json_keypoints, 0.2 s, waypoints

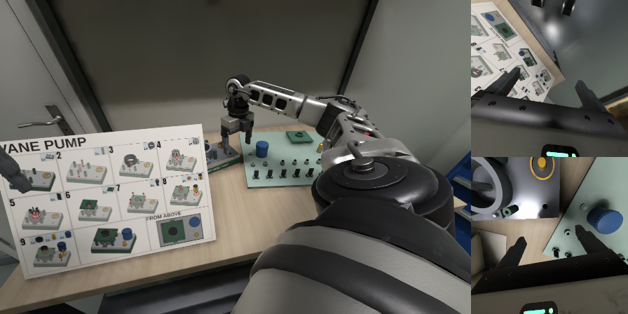R 412 -490 106, 0 0 -100, -18 -98 0, 98. L 402 39 288, 0 0 -100, 0 100 0, 110. Base. Head -52 36. Camera 94 -69 438, 50 -64 -59, -79 -62 0
{"right": {"points": [411.8, -490.1, 225.6, 422.8, -432.3, 105.6, 401.9, -548.0, 105.6]}, "left": {"points": [402.0, 38.9, 408.1, 401.9, 103.8, 288.1, 401.9, -26.2, 288.2]}, "base": [0.0, 0.0, 0.000], "head": [-0.908, 0.629]}

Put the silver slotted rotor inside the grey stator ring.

{"right": {"points": [353.4, -524.3, 221.6, 358.0, -475.6, 101.6, 350.0, -572.9, 101.6]}, "left": {"points": [401.9, 39.0, 408.2, 401.9, 103.9, 288.2, 401.9, -26.1, 288.2]}, "base": [0.0, 0.1, 0.000], "head": [-0.907, 0.629]}
